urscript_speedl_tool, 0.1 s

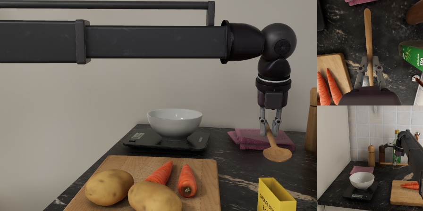R 239 202 788, 6 96 26, 98 -1 -19, 11. Camera 297, 0 18 98, 100 0 0

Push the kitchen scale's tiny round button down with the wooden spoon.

speedl(in_tool([-0.014, -0.109, 0.009, -0.02, -0.35, -0.19]), a=5)
rq_move(254)
